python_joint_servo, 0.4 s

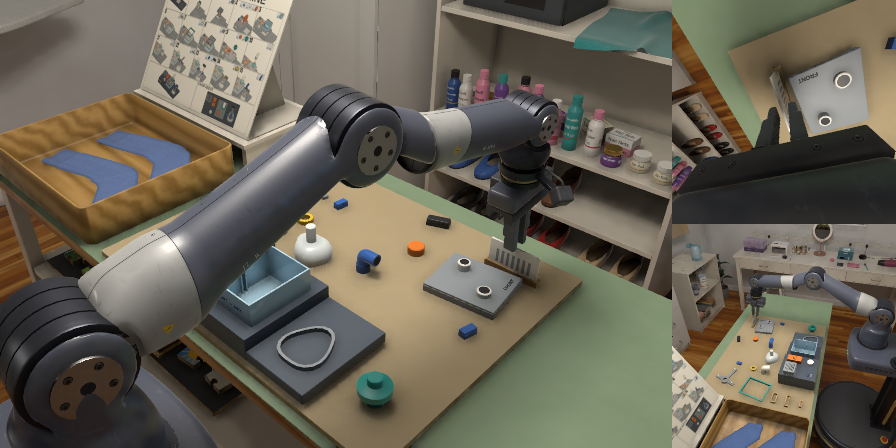R joints 7 76 22 1 76 83, 755 -77 87, 10 0 -99, -99 0 -10, 16. Torso joints 538. Base. Camera -73 -506 716, 58 59 -56, 71 -71 -2
arm.servo_j([0.115, 1.333, 0.380, 0.014, 1.325, 1.449])
arm.gripper.move(0.016)
torso.move(0.538)
base.move(0.000, 0.000, 0.000)

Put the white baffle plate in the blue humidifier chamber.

arm.servo_j([0.115, 1.365, 0.386, 0.014, 1.288, 1.448])
